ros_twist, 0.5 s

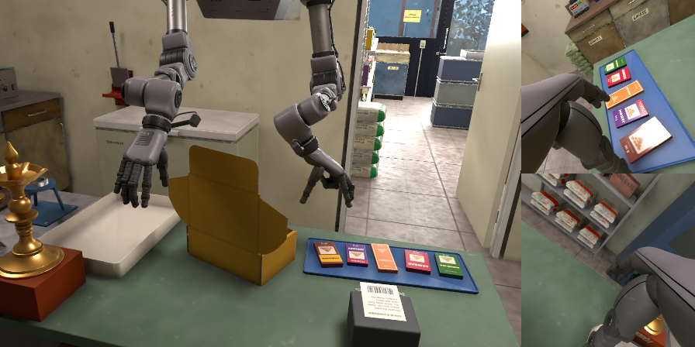R 623 -15 225, 0 0 -100, 100 0 0, 96, tips 15 -12 123, 26 105 124, 5 106 125, -16 106 122, -40 102 103. L 393 350 158, 9 -1 -100, 27 -96 3, 96, tips 15 12 123, 26 -105 124, 5 -106 125, -11 -40 71, -27 -37 66. Base. Camera 1418 437 607, -91 -23 -35, -26 97 3

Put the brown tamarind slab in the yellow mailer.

right_twist: {linear: {x: 0.000, y: 0.000, z: 0.000}, angular: {x: 0.00, y: 0.00, z: 0.00}}
right_gripper: {position: 0.096}
right_thumb: {thumb_x: 0.000, thumb_y: 0.000, thumb_z: 0.000}
right_index: {index_x: 0.000, index_y: 0.000, index_z: 0.000}
right_middle: {middle_x: 0.000, middle_y: 0.000, middle_z: 0.000}
right_ring: {ring_x: 0.000, ring_y: 0.000, ring_z: 0.000}
right_little: {little_x: 0.000, little_y: 0.000, little_z: 0.000}
left_twist: {linear: {x: 0.009, y: 0.031, z: -0.071}, angular: {x: 0.01, y: 0.08, z: 0.06}}
left_gripper: {position: 0.084}
left_thumb: {thumb_x: 0.000, thumb_y: -0.021, thumb_z: 0.002}
left_index: {index_x: -0.002, index_y: 0.021, index_z: 0.002}
left_middle: {middle_x: 0.000, middle_y: 0.022, middle_z: 0.000}
left_ring: {ring_x: 0.000, ring_y: -0.002, ring_z: -0.006}
left_little: {little_x: 0.001, little_y: 0.000, little_z: -0.007}
cmd_vel: {linear: {x: 0.000, y: 0.000}, angular: {z: 0.000}}
